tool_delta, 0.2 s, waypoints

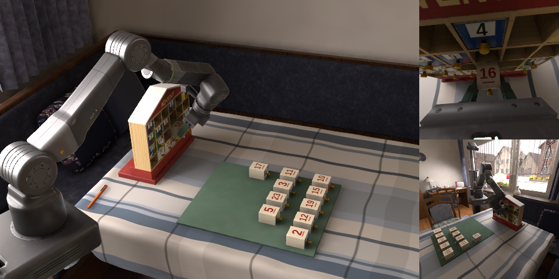R -140 1008 1734, -53 81 23, 40 0 92, 45. Base. Camera 1134, -2 52 85, 100 5 0

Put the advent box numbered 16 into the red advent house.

R516500511499500501496 B500500500
